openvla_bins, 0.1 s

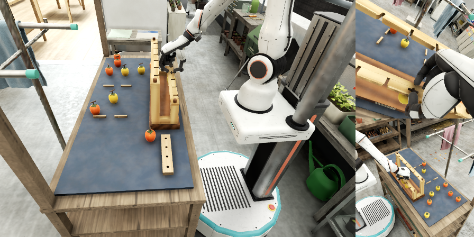R -35 -241 1105, -5 82 57, -100 -6 0, 8, tips 24 45 155, 25 89 157, 9 61 103, -14 58 90, -30 55 83. Base. Camera 1484, 6 -76 -64

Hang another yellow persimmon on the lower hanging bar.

130 125 125 128 128 128 16 128 128 128 128 128 128 128 128 128 128 128 129 128 128 128 128 128 128
